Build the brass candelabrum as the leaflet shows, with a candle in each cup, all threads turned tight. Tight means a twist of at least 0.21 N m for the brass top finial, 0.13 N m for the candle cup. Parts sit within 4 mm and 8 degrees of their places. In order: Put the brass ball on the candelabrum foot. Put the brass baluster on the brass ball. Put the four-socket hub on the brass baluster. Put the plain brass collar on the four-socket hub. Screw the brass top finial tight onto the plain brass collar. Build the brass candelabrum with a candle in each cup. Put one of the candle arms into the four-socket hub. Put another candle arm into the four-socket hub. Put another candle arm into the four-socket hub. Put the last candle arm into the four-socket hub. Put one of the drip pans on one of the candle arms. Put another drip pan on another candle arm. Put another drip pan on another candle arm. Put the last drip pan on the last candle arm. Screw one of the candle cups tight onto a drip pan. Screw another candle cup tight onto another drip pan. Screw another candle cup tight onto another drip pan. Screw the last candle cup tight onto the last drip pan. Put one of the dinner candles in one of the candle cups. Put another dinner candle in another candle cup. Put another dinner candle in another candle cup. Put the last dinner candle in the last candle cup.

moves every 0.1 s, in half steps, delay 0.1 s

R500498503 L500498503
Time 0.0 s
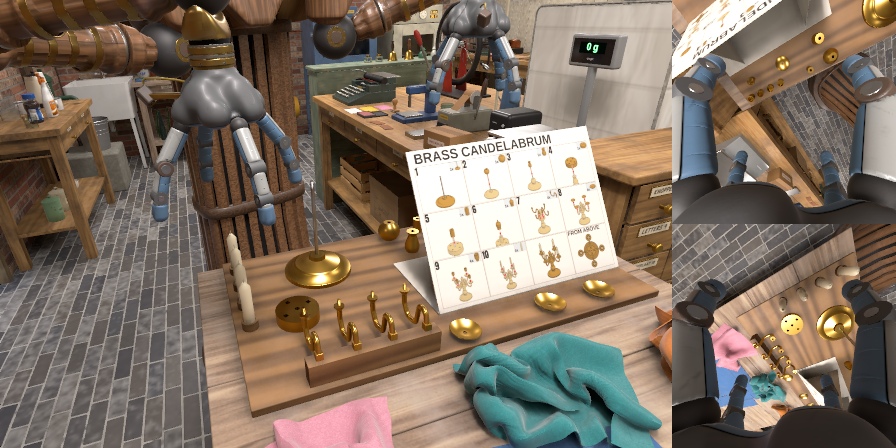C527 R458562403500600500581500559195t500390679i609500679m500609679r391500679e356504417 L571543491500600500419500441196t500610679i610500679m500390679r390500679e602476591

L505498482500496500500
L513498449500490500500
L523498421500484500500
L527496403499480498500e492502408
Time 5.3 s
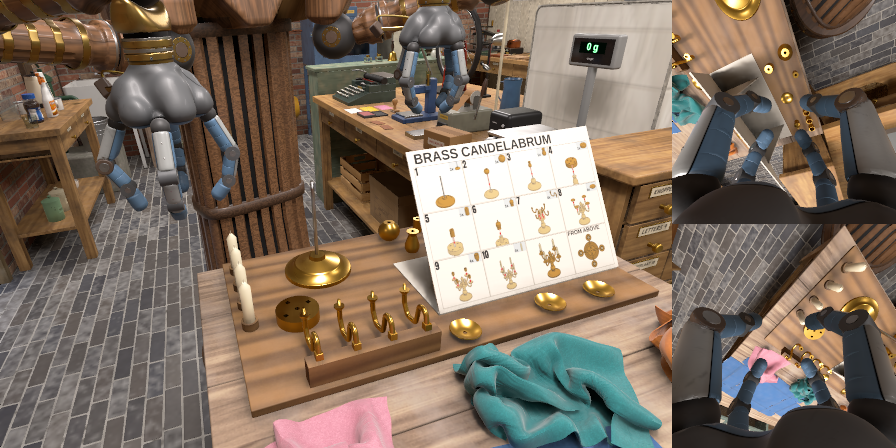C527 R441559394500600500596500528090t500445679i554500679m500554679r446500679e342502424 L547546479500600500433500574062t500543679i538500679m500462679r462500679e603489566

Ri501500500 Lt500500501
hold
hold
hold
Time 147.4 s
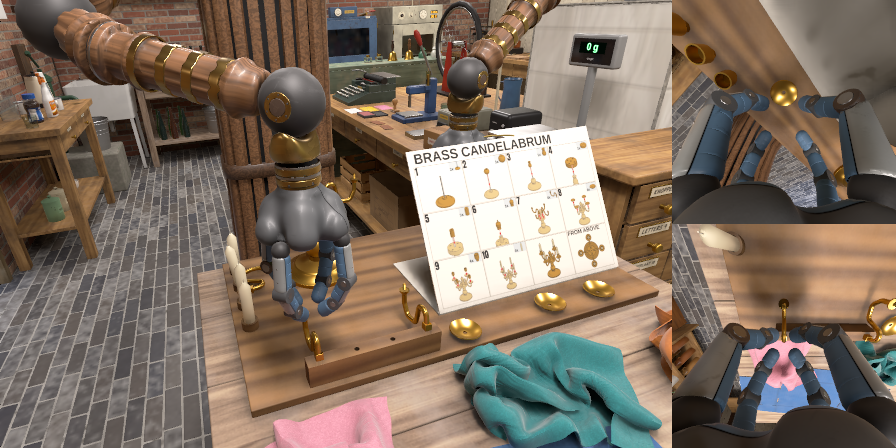C527 R487597378501600494590497456027t500477679i524500679m500524679r476500679e395500429 L566606482500600500544500410064t500541679i542500679m500458679r459500679e626475543

hold
R500520490t500498500i502500500m500502500r498500500
R505540479
R505548482
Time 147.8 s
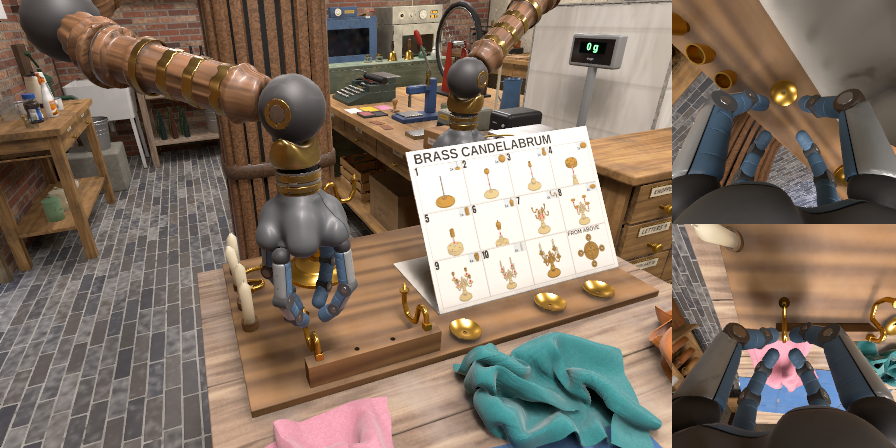C527 R487600377501600494590496456029t500476679i524500678m500524679r476500679e396501429 L566606482500600500544500410064t500541679i542500679m500458679r459500679e626475543

R502544489
R499536496
R498526501e518508505
R496512501
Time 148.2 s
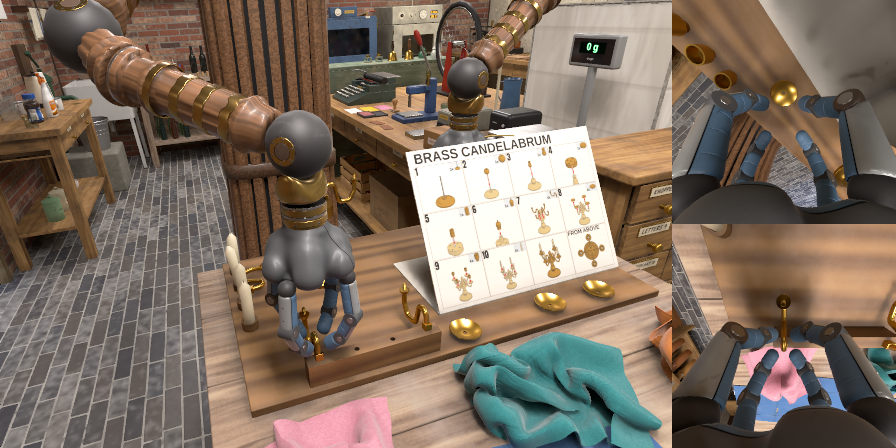C527 R488609374501600494590497456031t500475679i526500679m500525679r474500679e402506431 L566606482500600500544500410064t500541679i542500679m500458679r459500679e626475543

hold
R498498501
hold
Rt500503500i498500500m500498500r503500500
Rt500506500i496500500m500495500r505500500
Ri496500500r505500500
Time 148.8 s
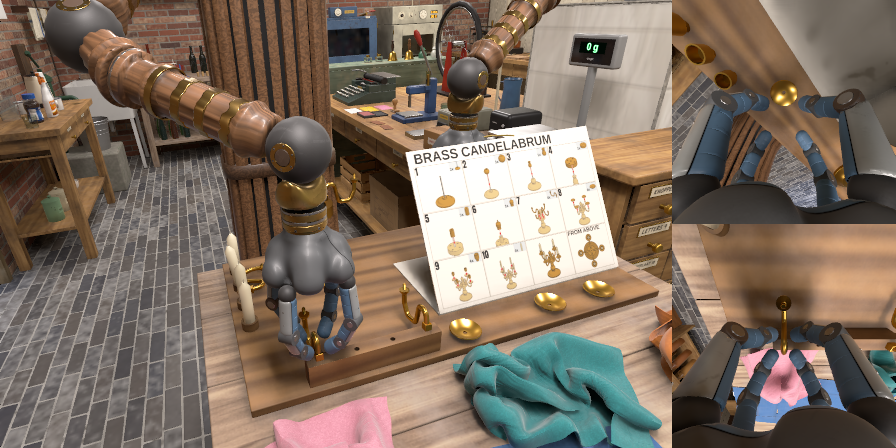C527 R488610374501600494590496456030t500475679i525500679m500525679r475500679e403506431 L566606482500600500544500410064t500541679i542500679m500458679r459500679e626475543

Rt500506500i495500500m500495500r506500500
Rt500506500i495500500m500495500r506500500
Rt500506500i495500500m500495500r506500500
Rt500501499i495500500m500495500r506500499
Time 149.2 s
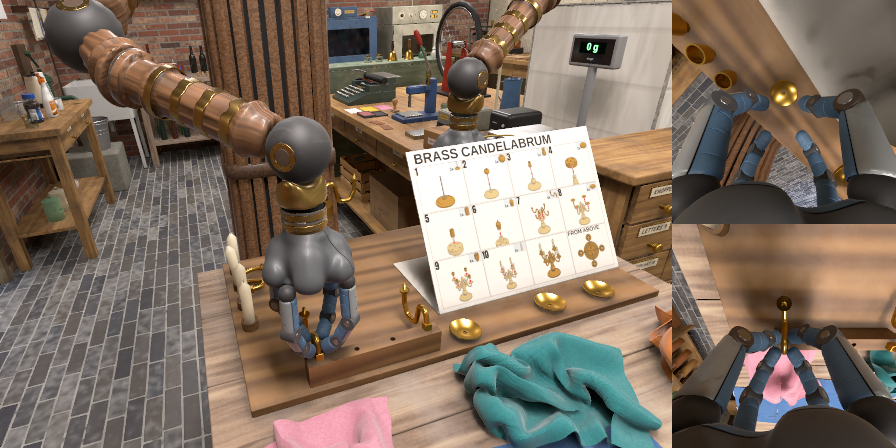C527 R488610374501600494590496456018t500482680i520500679m500520679r481500679e403506431 L566606482500600500544500410064t500541679i542500679m500458679r459500679e626475543

Rt500503499i498500499m500498499r503500499
Rt500506496i493499495m500492495r508500495
Rt500511494i488499492m500488492r512500492
Rt500512493i486498492m499484491r515500491
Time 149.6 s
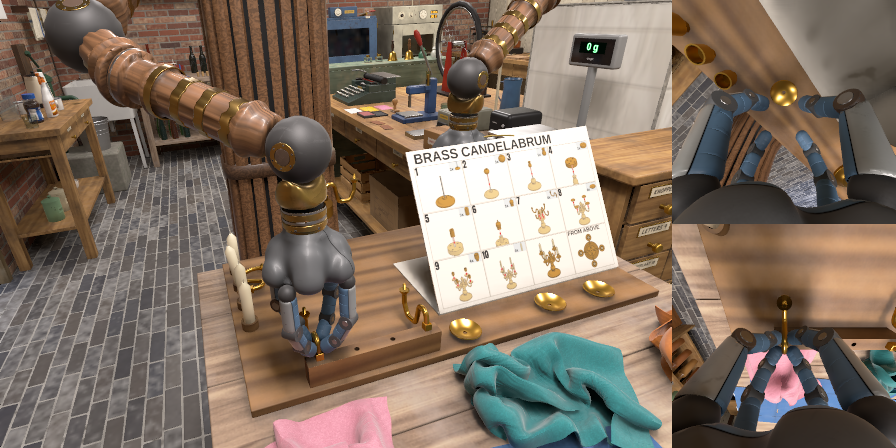C527 R488610374501600494590496456014t500484680i518501679m500518679r484500679e403506431 L566606482500600500544500410064t500541679i542500679m500458679r459500679e626475543

Ri487498493m499486492
hold
Rt500508496
hold
R496492505
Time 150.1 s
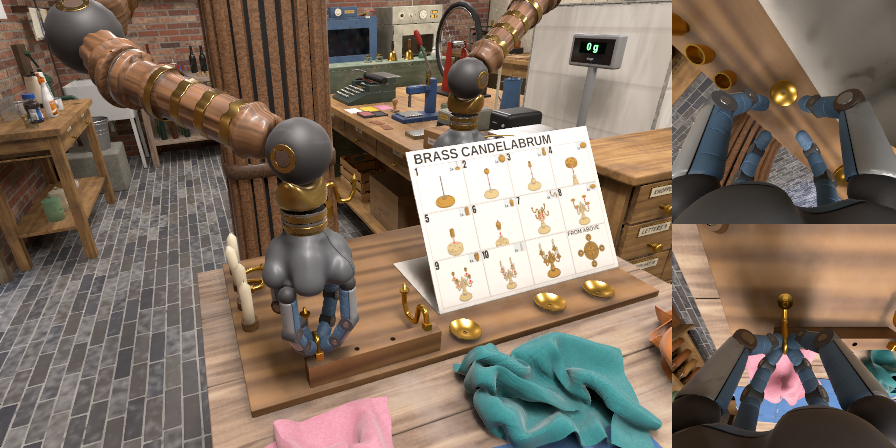C527 R488611373501600494590496456009t500488677i514503676m502516678r487498677e403506431 L566606482500600500544500410064t500541679i542500679m500458679r459500679e626475543

R496472505
R497450507
R498440511
R500444514502494499500
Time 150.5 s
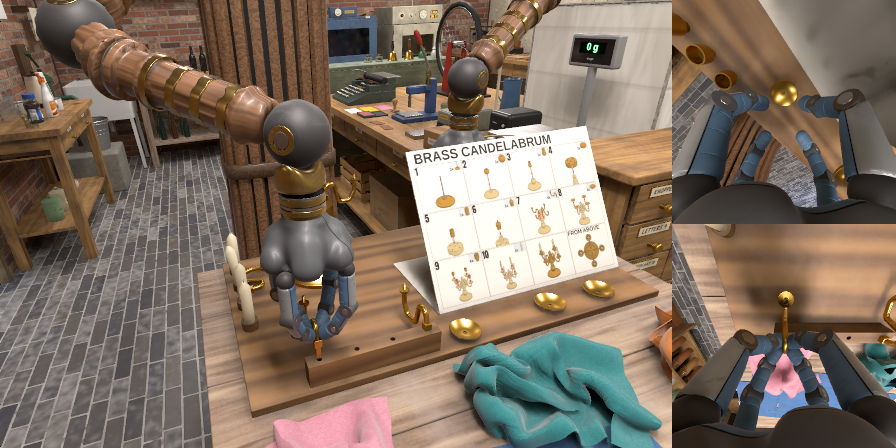C527 R488604374501600493590496456007t500488678i513503676m503515677r487497677e401504430 L566606482500600500544500410064t500541679i542500679m500458679r459500679e626475543

R501452519501470502500e495472489
R500464524501446504500e496470488
R502474535501430504500e496474491
R503476542501424504500e499480491
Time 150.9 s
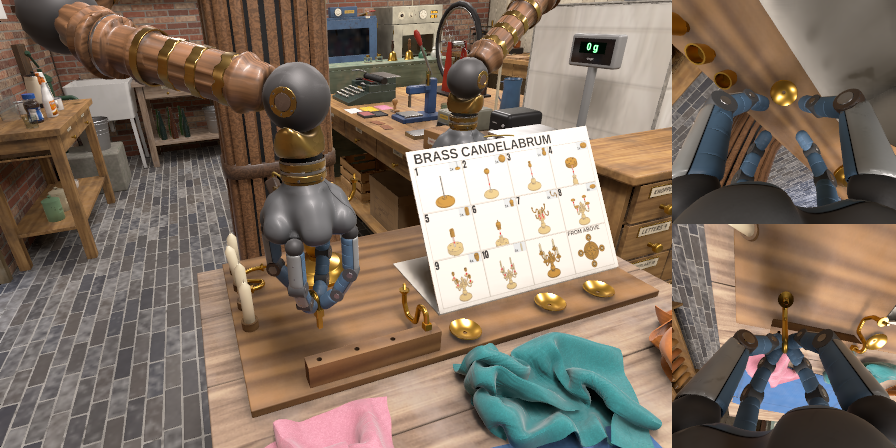C527 R489595379501600494599498483007t500488677i513502676m503515677r488497677e397498428 L566606482500600500544500410064t500541679i542500679m500458679r459500679e626475543

R503476547501422504500e497478492
R503478547502422503500e499476491
R503478547503422505500e500476493
R503478547501422504500e504476492
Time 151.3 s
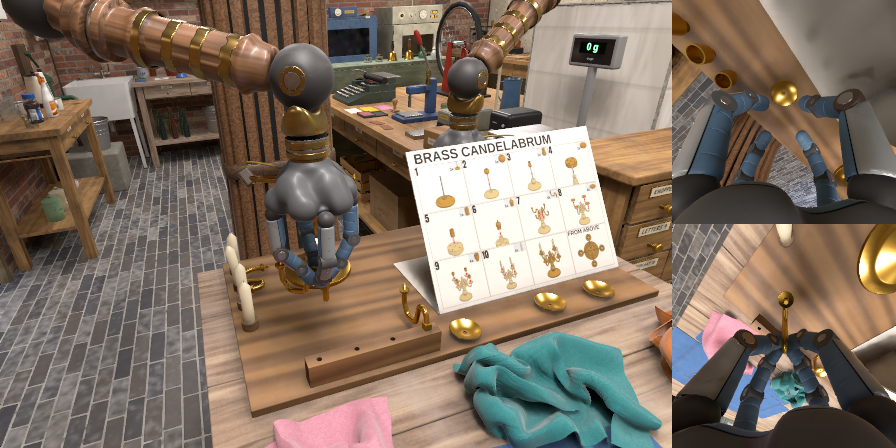C527 R490590389502600495591501542007t500488677i513502676m503515677r488497677e394493426 L566606482500600500544500410064t500541679i542500679m500458679r459500679e626475543

R504478548501422504500e504476492
R505478545502422503500e503476493
R503478547502422503500e507476493
R503476547502422503500e507472493
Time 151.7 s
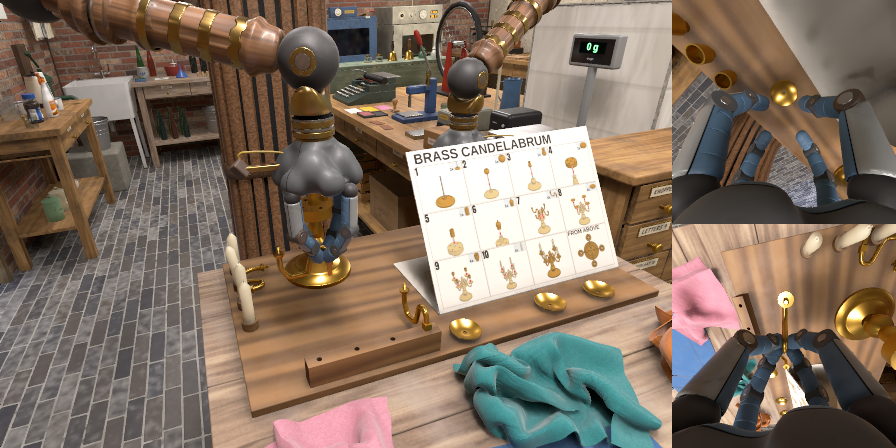C527 R492586399501600496551503586007t500488677i513502676m503515677r488497677e393487425 L566606482500600500544500410064t500541679i542500679m500458679r459500679e626475543

R504478548502422503500e508478494
R506478547501422502500e508478494
R504478548501422502500e508476494
R503478547501422502500e513472494
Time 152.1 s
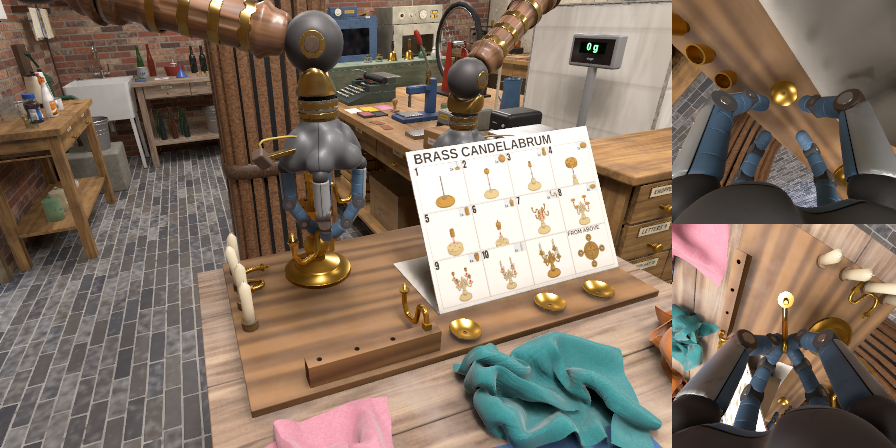C527 R493581409501600497494503600007t500488677i513502676m503515677r487497677e393481423 L566606482500600500544500410064t500541679i542500679m500458679r459500679e626475543

R503478547501420502500
R503478547501420502500
R503478547501422502500
R502478545501422502500e514474495
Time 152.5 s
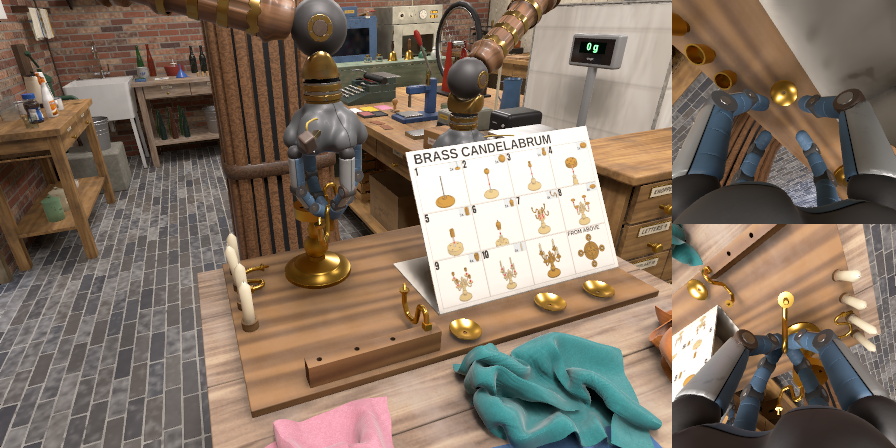C527 R495577419501600498438502578007t500488677i513502676m503515677r488497677e394475422 L566606482500600500544500410064t500541679i542500679m500458679r459500679e626475543

R502478545501422502500e517474496
R504478544501428502500e515480497
R502482535501444502500e510486498
R499490523503464500500e509492499
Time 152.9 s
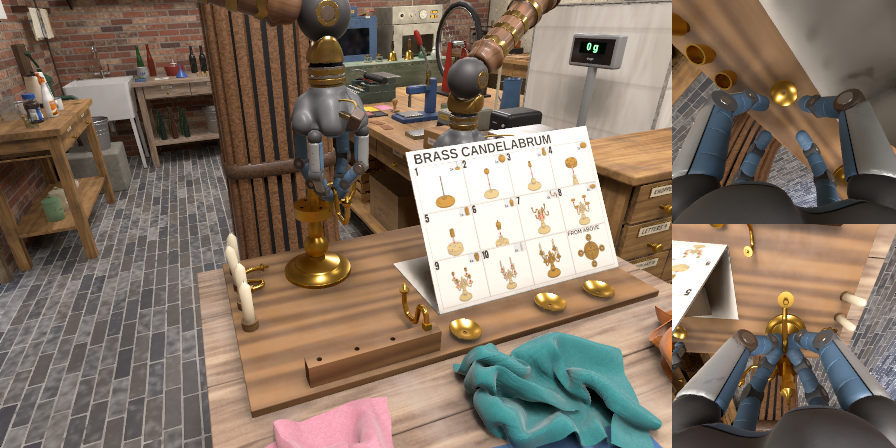C527 R496573428500600499406500533007t500488677i513502676m503515677r487497677e397469421 L566606482500600500544500410064t500541679i542500679m500458679r459500679e626475543

R498494511502484499500
R497496502500496500500
hold
hold
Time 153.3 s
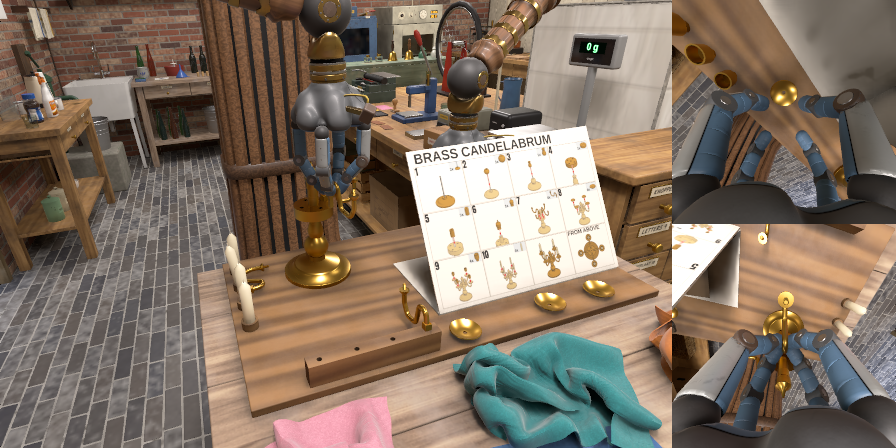C527 R496572430500600500402500521007t500488677i513502676m503515677r488497677e397467421 L566606482500600500544500410064t500541679i542500679m500458679r459500679e626475542

R498498501
hold
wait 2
R485500520499498498500
R473502541500496497500
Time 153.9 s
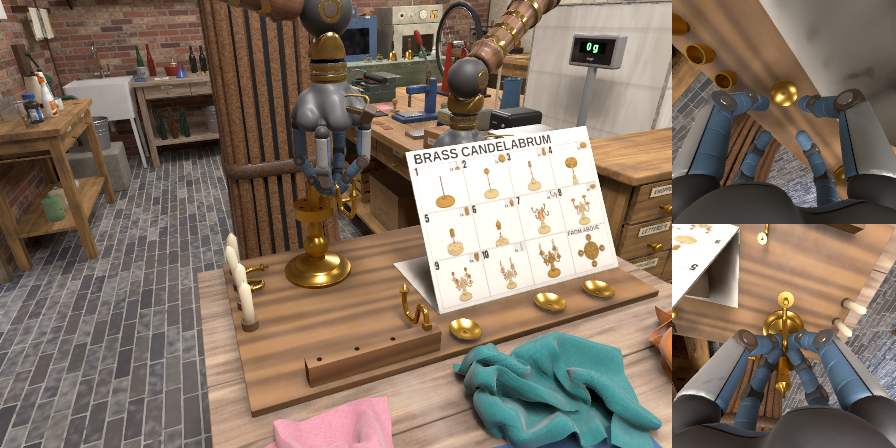C527 R496572430500600500402500522007t500488677i513502676m503515677r488497677e398468421 L566606482500600500544500410064t500541679i542500679m500458679r459500679e626475543

R469506546
R473508541502496499500
R482512527
R492516513
